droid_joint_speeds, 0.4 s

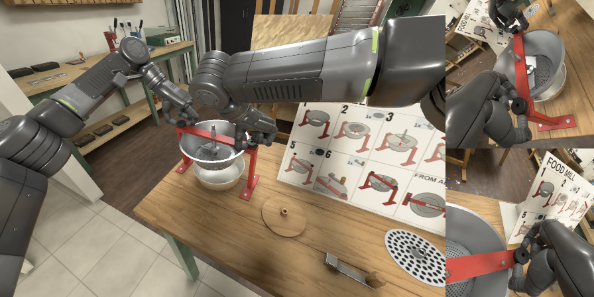R joints 132 0 -111 81 98 -100 127, 519 -3 985, 0 0 -100, 57 -82 0, 16, tips 16 25 106, 17 69 107, 6 44 67, -10 42 58, -22 41 53. L joints 104 35 -74 55 118 -94 -66, 596 215 986, 0 0 -100, 3 100 0, 17, tips 17 -25 106, 17 -68 107, 7 -45 64, -10 -41 57, -22 -41 52. Torso joints 189. Base. Camera 162 15 1281, 75 13 -65, 15 -99 -2

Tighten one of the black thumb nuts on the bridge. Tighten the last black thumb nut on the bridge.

[0.00, 0.51, 0.13, 0.65, -0.51, 0.72, -1.08, 0.84, 0.000, 0.000, 0.000, 0.000, 0.000, 0.000, 0.000, 0.000, 0.007, 0.000, -0.003, 0.012, 0.003, -0.003, 0.010, 0.06, 0.50, -0.18, 1.00, -0.53, 0.90, 1.82, 0.83, 0.000, 0.000, 0.000, 0.000, -0.004, 0.003, -0.002, 0.000, 0.016, 0.000, 0.004, 0.011, 0.001, 0.005, 0.011, 0.001, 0.000, 0.000, 0.000]
